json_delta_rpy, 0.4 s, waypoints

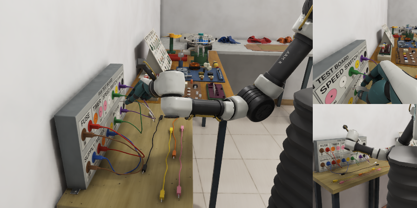R 510 -479 177, 57 -44 -69, -47 -87 16, 2, tips 15 34 125, 16 57 126, 7 45 66, -10 42 58, -22 41 53. Base. Camera 752 303 532, -37 -83 -42, -91 41 0

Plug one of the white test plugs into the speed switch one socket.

{"arm": {"position": {"x": 20.9, "y": -20.5, "z": -3.9}, "rotation": {"roll": -0.5, "pitch": 0.4, "yaw": -4.8}, "grip": 0.00, "thumb": {"thumb_x": 1.3, "thumb_y": 8.5, "thumb_z": -2.2}, "index": {"index_x": 1.2, "index_y": -8.1, "index_z": -2.6}, "middle": {"middle_x": 0.0, "middle_y": 0.1, "middle_z": 0.1}, "ring": {"ring_x": -0.1, "ring_y": -0.4, "ring_z": 0.6}, "little": {"little_x": 0.4, "little_y": 0.5, "little_z": -0.3}}, "base": {"forward": -0.1, "left": 0.1, "turn_left": 0.0}}
